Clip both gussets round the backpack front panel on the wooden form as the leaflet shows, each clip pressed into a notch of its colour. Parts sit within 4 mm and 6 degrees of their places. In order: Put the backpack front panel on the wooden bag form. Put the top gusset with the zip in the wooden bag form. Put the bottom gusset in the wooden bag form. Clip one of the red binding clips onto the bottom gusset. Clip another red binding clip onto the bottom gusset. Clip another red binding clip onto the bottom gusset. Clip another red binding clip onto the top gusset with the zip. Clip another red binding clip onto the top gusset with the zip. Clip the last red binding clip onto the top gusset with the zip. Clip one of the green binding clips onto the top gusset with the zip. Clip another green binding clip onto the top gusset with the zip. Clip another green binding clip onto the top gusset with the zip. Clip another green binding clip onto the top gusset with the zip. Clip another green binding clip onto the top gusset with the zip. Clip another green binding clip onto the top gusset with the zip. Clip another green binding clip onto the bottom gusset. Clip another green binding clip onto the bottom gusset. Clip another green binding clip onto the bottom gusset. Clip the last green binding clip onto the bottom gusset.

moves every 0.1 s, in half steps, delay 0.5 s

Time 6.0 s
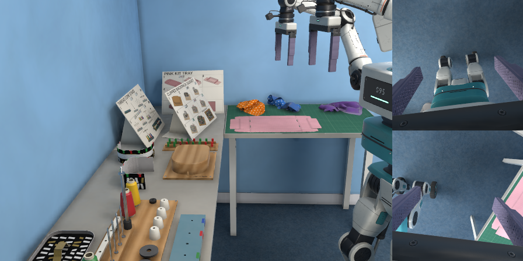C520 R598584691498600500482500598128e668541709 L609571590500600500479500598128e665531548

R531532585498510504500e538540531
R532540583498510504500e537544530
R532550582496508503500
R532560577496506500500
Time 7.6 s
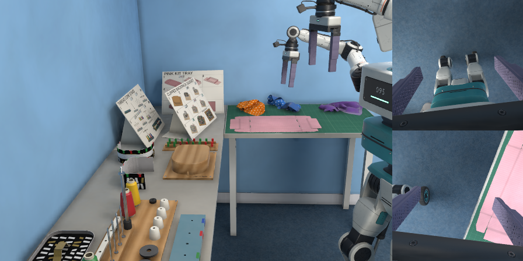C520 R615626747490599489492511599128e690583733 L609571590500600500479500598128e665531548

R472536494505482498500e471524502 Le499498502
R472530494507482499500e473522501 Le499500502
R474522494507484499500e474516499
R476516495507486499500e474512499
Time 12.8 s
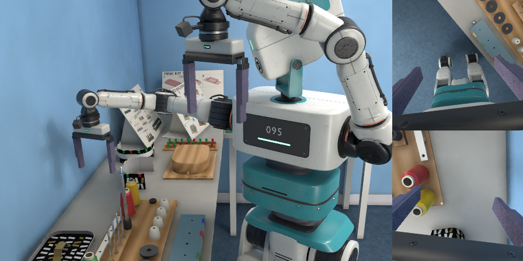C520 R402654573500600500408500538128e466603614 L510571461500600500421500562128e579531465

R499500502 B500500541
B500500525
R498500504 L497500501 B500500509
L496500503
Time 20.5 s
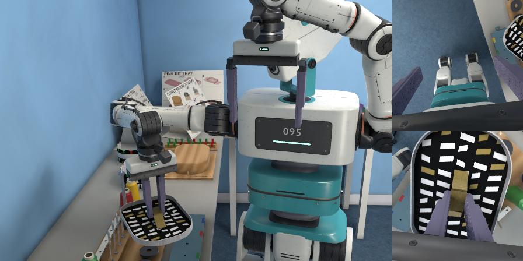C520 R467649487500600500409500459024e438594556 L535571449500600500406500535128e601531474

B436499505
B434499505
B432500505
B432500505
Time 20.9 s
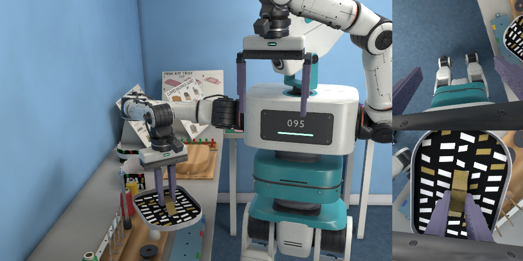C520 R474649505500600500409500458024e445594573 L543571467500600500406500534128e608531493

B434500505
B437500505
B440500504
B444499504
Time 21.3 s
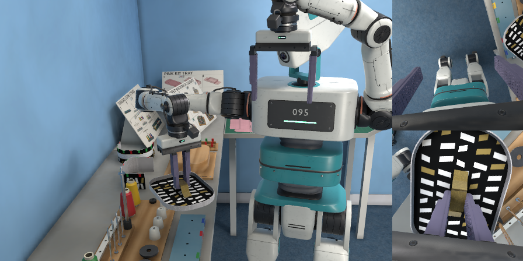C520 R485649530500600500410500457024e454594598 L554571494500600500406500533128e619531520

B450499504
B456500503
B463500502
B471500502
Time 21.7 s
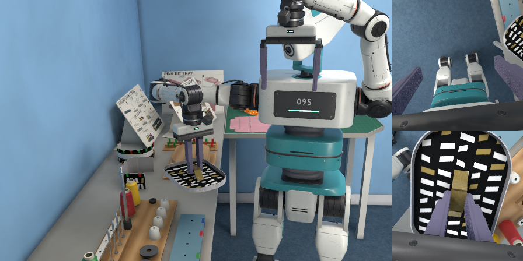C520 R495649557500600500410500455024e464594624 L565571522500600500405500531128e629531549

B480500502
B488500501
B496500499
B500500491
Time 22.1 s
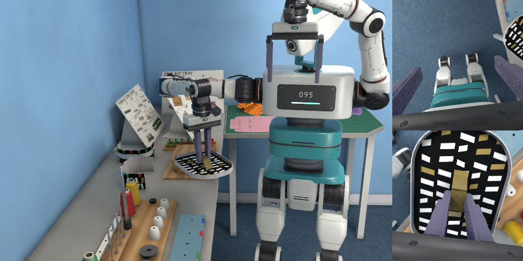C520 R503649578500600499411500454024e471594645 L573571543500600500405500530128e637531571

B501500479
B500500465
B499500453
L498500504 B499500444
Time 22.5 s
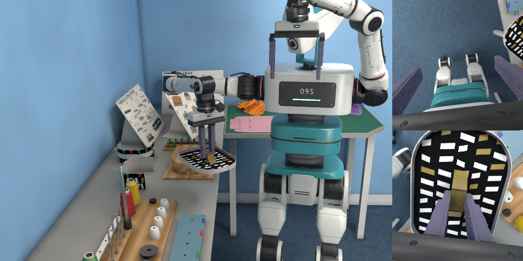C520 R506649587500600499411500454024e474594653 L576571552500600500405500530128e640531581

R499500502 B500500436
R499500502 B500500431
B500500428
B500500427
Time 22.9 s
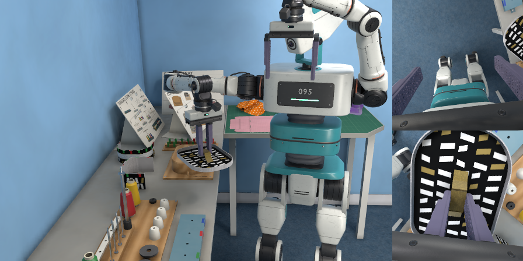C520 R503649593500600500409500460024e475594662 L571571554500600500407500536128e637531579

B500500429
B500500434
B500500442
B500500451
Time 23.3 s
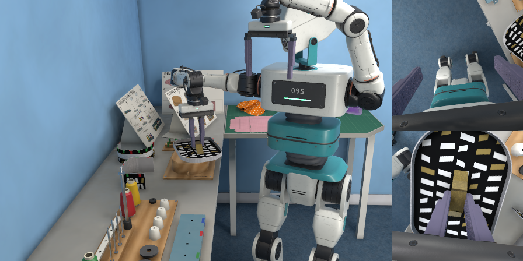C520 R496649615500600500402500478024e482594688 L555571564500600500415500553128e625531575

B500500461
B500500473
R501498498 B500500487
R500498496 L502500496
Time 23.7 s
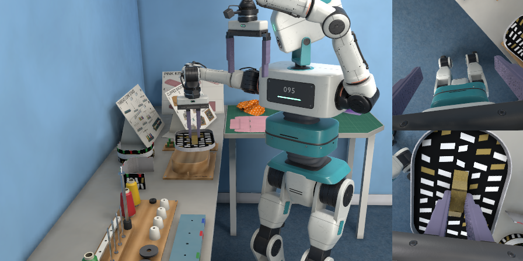C520 R494649641500600499400500500024e496594716 L541571578500600500429500570128e610531574

hold
hold
L499500502
hold
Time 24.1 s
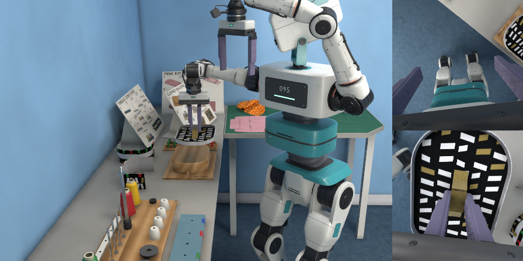C520 R495649656500600499401500512024e507594729 L534571588500600500438500579128e602531575

hold
R497500501
R481504511
R459508525
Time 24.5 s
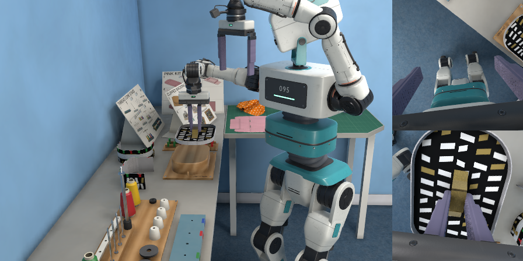C520 R495649656500600500401500513024e507594729 L534571587500600500439500579128e602531575

R433512539
R414516550
R407518556
R408516554501498503500
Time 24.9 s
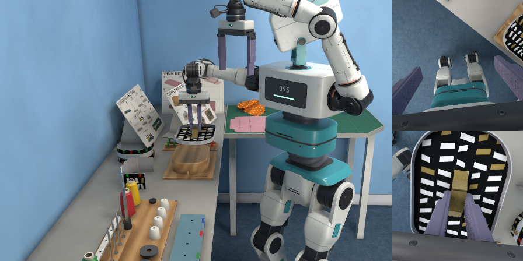C520 R495649656500600500401500513024e507594729 L534571588500600500439500579128e602531575

R425512542
R449508529
R474504514
R491500505
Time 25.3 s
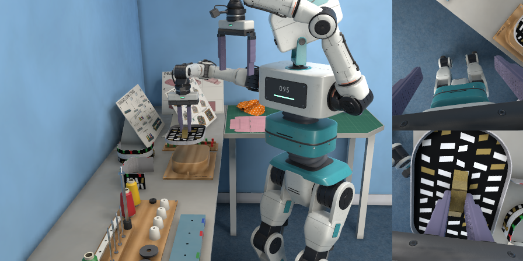C520 R481651664501600499401501513024e510596733 L534571588500600500439500579128e602531575

hold
R500500500
R503502499
R519512498
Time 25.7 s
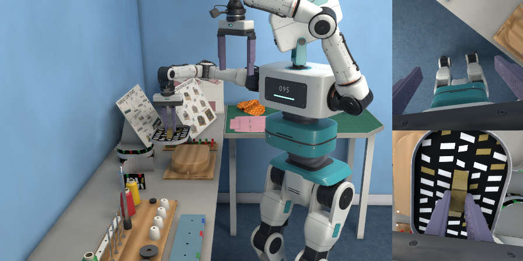C520 R465654674500600500401500512024e510597733 L533571588500600500439500579128e602531575

R540526499
R564544501
R581556501
R584560500
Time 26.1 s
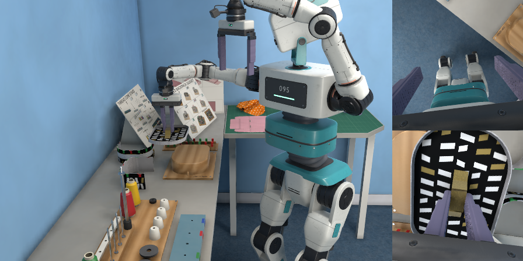C520 R464655674500600500401500512024e510597733 L534571588500600500439500579128e602531575

R573558499499498497500
R547550500
R520540500
R506526501
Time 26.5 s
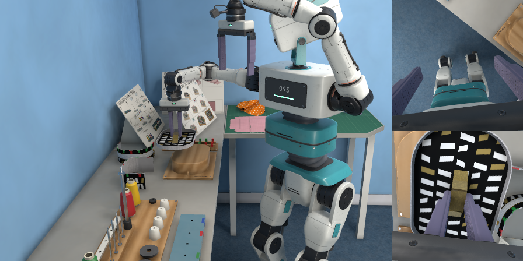C520 R475662674499600500401499512024e514599737 L533571588500600500439500579128e602531575

R500514500
hold
hold
R500502500500500500500
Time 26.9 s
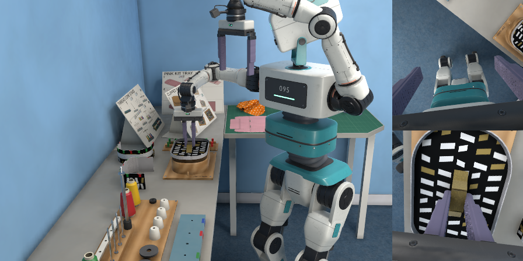C520 R488674674500600500401500511024e520601742 L534571588500600500439500579128e602531575

hold
R500502500500500500520
hold
hold
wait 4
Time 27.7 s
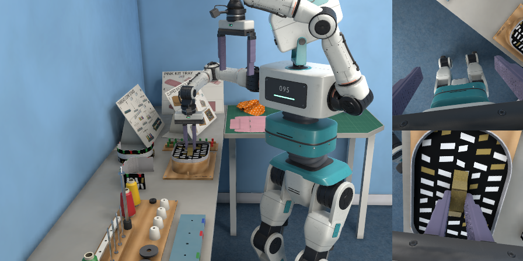C520 R488677674500600500401500511024e520601742 L534571588500600500439500579128e602531575

hold
R500490500
R500478500500502500482
R493468501500506500500
R481466502500510500500
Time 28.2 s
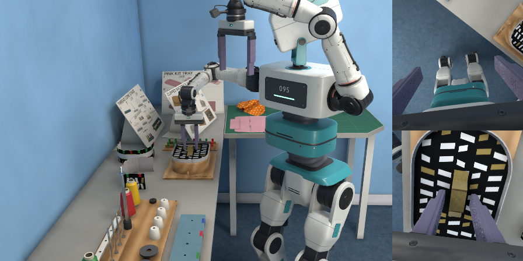C520 R488677674500600500401500511044e520601742 L534571588500600500439500579128e602531575

R469476505500518500500
R455488507500528500500
R446496508500534500500
R443500509500536500500
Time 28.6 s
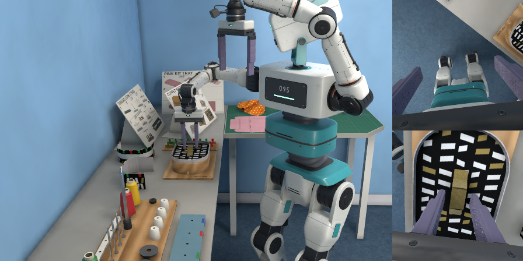C520 R488674674500600500401500512044e520601742 L534571588500600500439500579128e602531575

R442500510502538501500
R442500510502538501500
R442502510499536502500
R442502510499536502500
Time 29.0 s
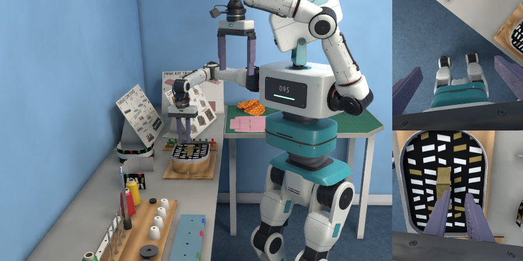C520 R480669675500600500404500529026e519600741 L534571588500600500439500579128e602531575

R442502510502538501500
R441504508502538501500
R443506509499536502500e478490476 Le502500501
R442506510499536502500
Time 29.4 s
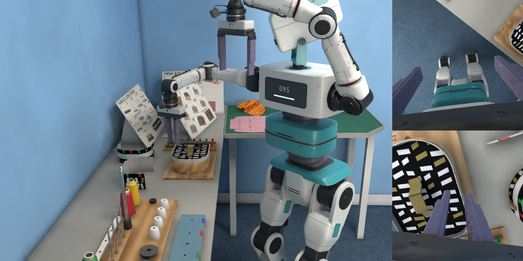C520 R467669678501600500417501555026e514599737 L534571588500600500439500579128e602531575

R440506510501536503500
R444510511502536501500
R442508510501538503500
R443508509501538503500
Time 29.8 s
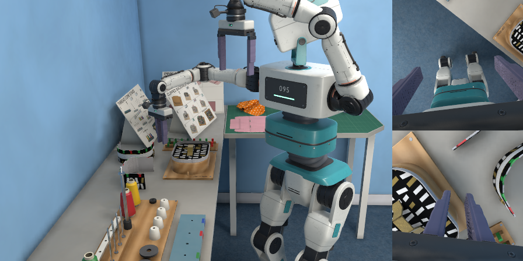C520 R454670680501600500436501577026e509599732 L533571588500600500439500579128e602531575

R443508509499536502500
R443508509499536502500
R445510509502536501500
R447508508502532501500
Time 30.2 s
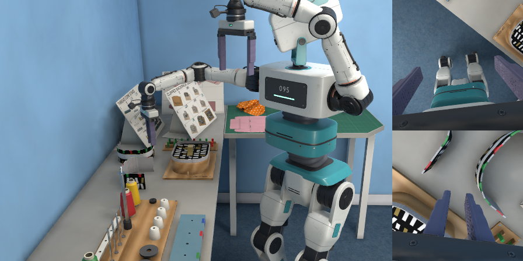C520 R441672682501600500461500592026e503597725 L533571588500600500439500579128e602531575

R462504506501524503500
R476504504501516503500
R488502503
hold
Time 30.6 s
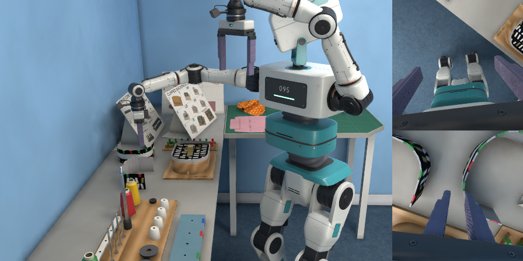C520 R428674684501600499489501599026e497597716 L534571588500600500439500579128e602531575

hold
hold
R500506500
R500514500
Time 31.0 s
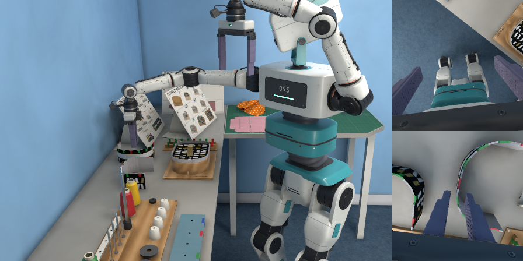C520 R421675685500600500505500600026e493599706 L534571588500600500439500579128e602531575

R501524498
R501528498
R500520500
R500512500
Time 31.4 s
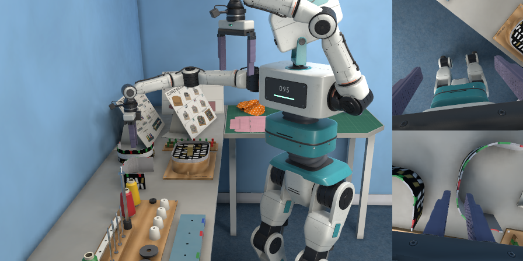C520 R421675685500600500505500600026e493599706 L534571588500600500439500579128e602531575

R500506500
hold
hold
R500500500500500500474
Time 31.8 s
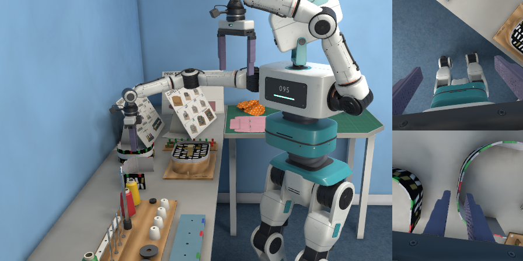C520 R421680685500600500505500600026e492601706 L533571588500600500439500579128e602531575

hold
hold
hold
hold
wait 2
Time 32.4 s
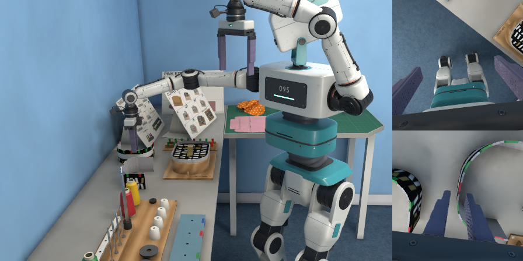C520 R421681685500600500505500600026e492601705 L534571588500600500439500579128e602531575

hold
R500490500 L509502486e509498480
R502480501e502484505 L518506466e520496458
R511462492 L530510441
R520448481 L544514421
R538438465 L551516409e555502420
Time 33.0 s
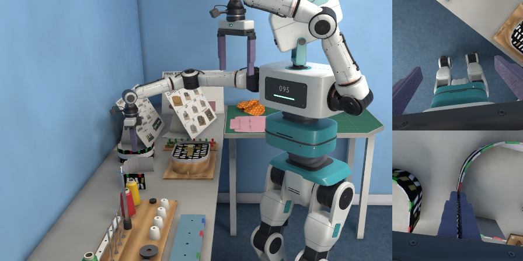C520 R421681685500600500505500600003e492601705 L534571588500600500439500579128e602531575

R554432450499500497500 L551516405e554508422
R561430445 L552518403e557510434
R564432444 L551516405e554518432
R566438440 L550516407e548528430
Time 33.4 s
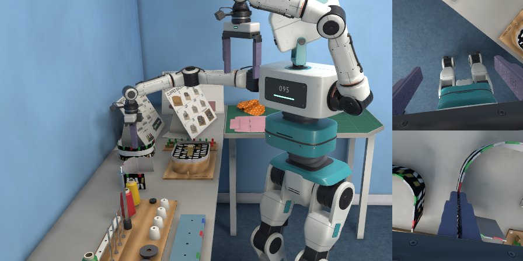C520 R422675684500600500505500600003e493598707 L539573578500600500439500579128e607530567

R567446437 L551518405e548528441
R574466431499498497500 L552518403e549526452
R579486426 L552516403e548526459
R581496426 L551518405e545526461
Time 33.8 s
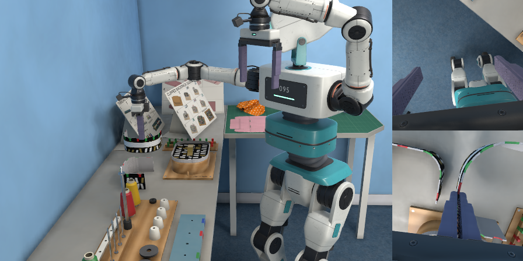C520 R434660673500600500505500600003e496593714 L550577557500600500439499579128e620531550

R582500424 L551518405e539536459
R582500424497500496500 L550516408e533542458
R582500424 L544514415e529534467
R582500424 L534512437
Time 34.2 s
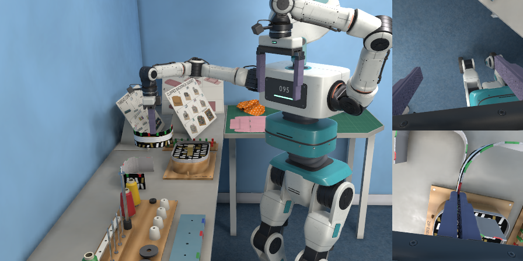C520 R450651659500600500504500600003e498590716 L562581536499600501439499579128e632537537

R581504426 L521508461
R569518437 L508502482
R554532450499498497500e487496461 L503500495
R531540472
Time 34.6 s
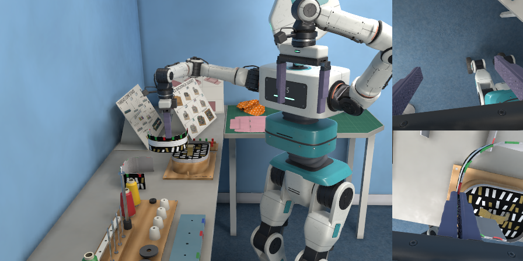C520 R468650642501600499504501600003e496589713 L573585515500600501439499579128e641545527

R510538489
R503524499
R500508500
hold
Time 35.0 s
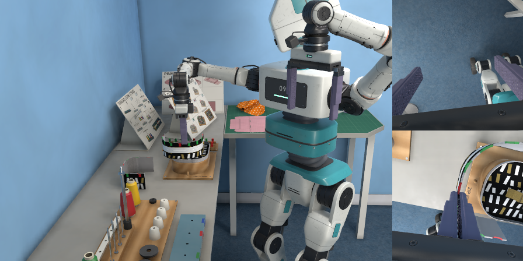C520 R485653627501600499504501600003e493587703 L577586507500600501439499579128e644549524

hold
R502504505
R501508512502500501500
R502512519504500502500
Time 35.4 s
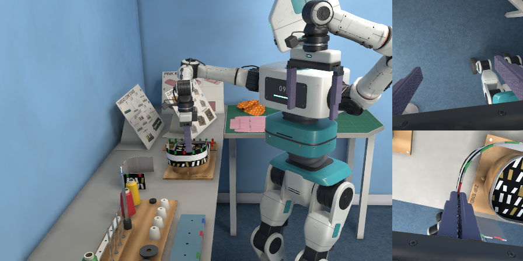C520 R488660625502600499504501600003e491588700 L577586507500600500439500579128e644549524

R503514526503502504500
R505512531
R504506533502500501500
R505504537
R505502540
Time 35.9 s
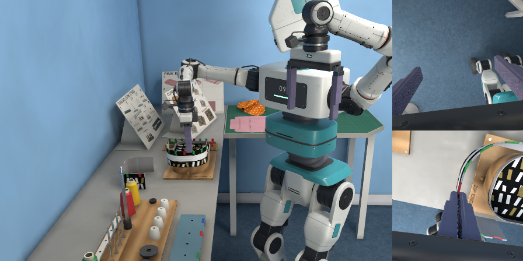C520 R488661626502600499504501600003e492589701 L577586507500600500439500579128e644549524

R505502540
R505504537
R502508528
R500512518
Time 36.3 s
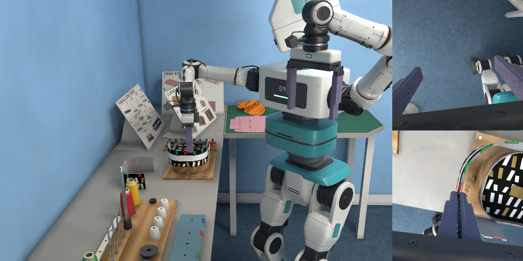C520 R489663632500600501504500600003e493590707 L577586507500600500439500579128e644549524

R500520509
R501530503
R500538500
R500542500
